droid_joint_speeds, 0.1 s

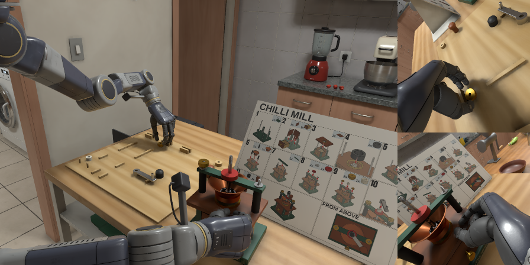R joints 66 -19 -62 99 37 -32 16, 512 -36 988, 44 80 -41, 88 -48 1, 0, tips 19 34 124, 17 55 124, 6 44 73, -10 40 64, -21 40 58. L joints 44 59 24 24 13 -97 -115, 479 518 917, 0 0 -100, -50 87 0, 32, tips 15 -23 124, 23 -71 125, 6 -70 126, -10 -40 66, -21 -39 60. Torso joints 702. Base. Camera 269 -473 1392, 31 86 -40, 94 -33 3

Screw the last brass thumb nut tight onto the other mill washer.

[0.00, 0.00, 0.00, 0.00, 0.00, 0.00, 0.00, 0.97, 0.000, 0.000, 0.000, 0.000, 0.000, 0.000, 0.000, 0.000, 0.000, 0.000, 0.000, 0.000, 0.000, 0.000, 0.000, 0.04, -0.04, -0.01, -0.11, 0.00, 0.12, -0.08, 0.76, 0.000, 0.000, 0.000, 0.000, 0.000, 0.000, 0.000, 0.010, 0.000, 0.000, 0.000, 0.000, 0.000, 0.000, 0.000, 0.000, 0.000, 0.000, 0.00]
